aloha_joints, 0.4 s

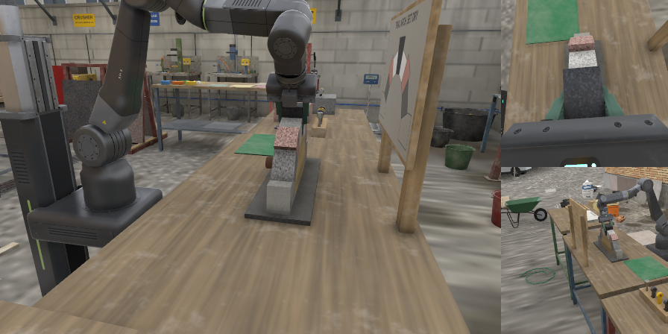R joints 7 32 62 35 88 84, 598 14 179, 3 58 -82, 100 -5 0, 50. Torso joints 329. Base. Camera 654 -828 333, -18 93 -32, 98 19 1
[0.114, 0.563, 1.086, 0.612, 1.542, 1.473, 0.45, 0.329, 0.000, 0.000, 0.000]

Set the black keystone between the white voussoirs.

[0.115, 0.563, 1.084, 0.612, 1.545, 1.474, 0.82, 0.329, 0.000, 0.000, 0.000]
